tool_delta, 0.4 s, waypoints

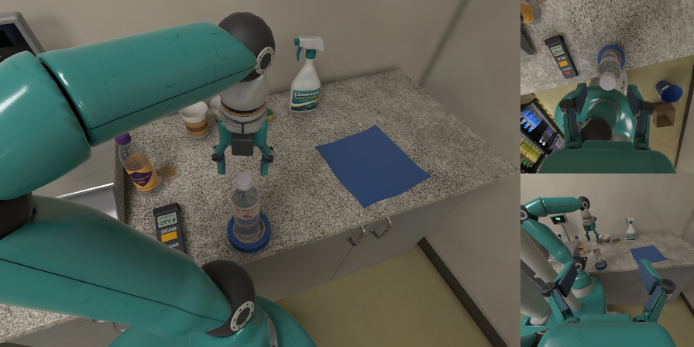R 273 202 -102, -37 12 92, 93 12 36, 96. L -32 386 321, -6 100 6, 100 6 1, 66. Camera 659, 0 78 62, 100 0 0

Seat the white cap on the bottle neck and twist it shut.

R500500500 L494508458519515500500
